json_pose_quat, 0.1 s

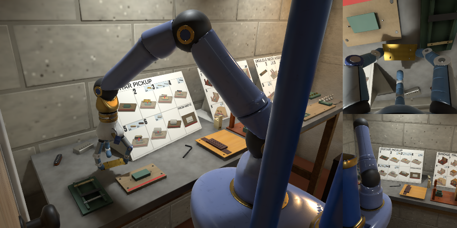R 440 292 58, -3 1 -100, 58 82 0, 70, tips 0 -46 146, 38 24 147, -33 19 145. Base. Camera -268 526 529, 77 -52 -38, -55 -83 2
{"arm": {"position": [0.440, 0.292, 0.058], "rotation": [0.015, -0.302, -0.953, -0.002], "gripper": 0.070, "thumb": [0.000, -0.046, 0.146], "index": [0.038, 0.024, 0.147], "middle": [-0.033, 0.019, 0.145]}, "base": [0.000, 0.000, 0.000]}

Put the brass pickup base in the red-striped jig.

{"arm": {"position": [0.402, 0.250, 0.057], "rotation": [0.025, -0.242, -0.970, 0.007], "gripper": 0.055, "thumb": [0.000, -0.040, 0.146], "index": [0.033, 0.017, 0.146], "middle": [-0.032, 0.019, 0.145]}}
